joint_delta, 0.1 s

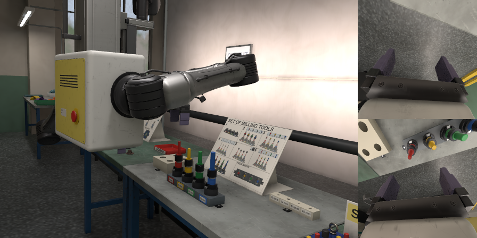R joints 104 6 -97 103 102 -82 111, 405 84 283, 1 0 -100, -26 -97 0, 94. L joints -20 53 12 144 60 -111 38, 256 368 118, 0 0 -100, 0 -100 0, 94. Torso joints 350. Base. Camera -395 -918 458, 62 78 -13, 78 -62 4

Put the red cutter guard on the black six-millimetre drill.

R503503503506504497503500 B500500500
